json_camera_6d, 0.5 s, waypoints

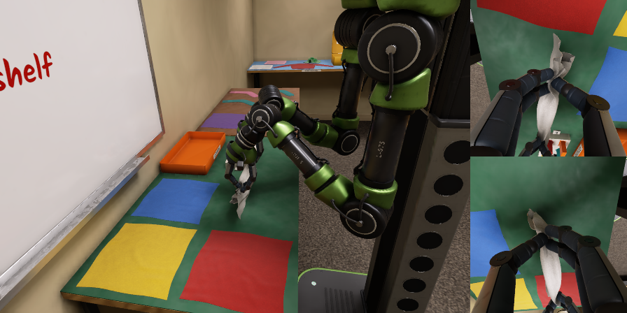R 57 14 1024, 6 88 46, 96 7 -26, 0, tips 0 -10 144, 12 4 146, -12 2 146. L 24 92 882, 6 89 46, -99 -2 16, 0, tips 0 12 144, 12 -1 146, -12 -2 146. Base. Camera 614, -6 -89 -46
{"right": {"position": [0.057, 0.014, 1.024], "rotation": [0.262, -0.460, 0.848, 0.964, 0.073, -0.257], "gripper": 0.000, "thumb": [0.000, -0.010, 0.144], "index": [0.012, 0.004, 0.146], "middle": [-0.012, 0.002, 0.146]}, "left": {"position": [0.024, 0.092, 0.882], "rotation": [-0.147, 0.462, -0.875, -0.988, -0.019, 0.156], "gripper": 0.000, "thumb": [0.000, 0.012, 0.144], "index": [0.012, -0.001, 0.146], "middle": [-0.012, -0.002, 0.146]}, "base": [0.000, 0.000, 0.000]}

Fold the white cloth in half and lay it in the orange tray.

{"right": {"position": [0.022, -0.021, 1.014], "rotation": [0.240, -0.450, 0.860, 0.969, 0.054, -0.242], "gripper": 0.000, "thumb": [0.000, -0.006, 0.143], "index": [0.012, -0.001, 0.144], "middle": [-0.012, -0.001, 0.144]}, "left": {"position": [-0.012, 0.058, 0.873], "rotation": [-0.174, 0.458, -0.872, -0.983, -0.025, 0.183], "gripper": 0.000, "thumb": [0.000, 0.007, 0.142], "index": [0.012, 0.003, 0.144], "middle": [-0.012, 0.002, 0.144]}, "base": [0.000, 0.000, 0.000]}
